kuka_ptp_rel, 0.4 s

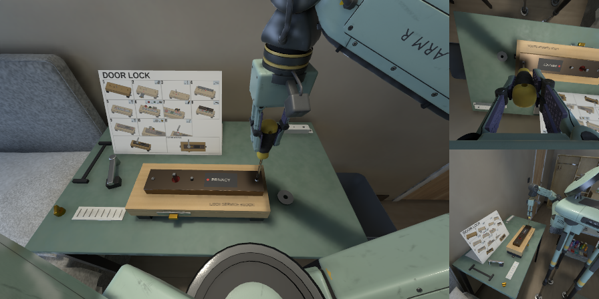R joints 61 112 -48 122 -47 109 -129, 506 48 277, 0 0 -100, -45 89 0, 31. Torso joints 606. Base. Head 22 48. Camera 229 29 534, 62 25 -74, 37 -93 0

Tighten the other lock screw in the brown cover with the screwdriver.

PTP_REL {A1 5.00, A2 5.72, A3 -1.93, A4 -0.36, A5 2.58, A6 -5.00, A7 38.98}
GRIP(0.0)
SET_torso({t1 -1.1})
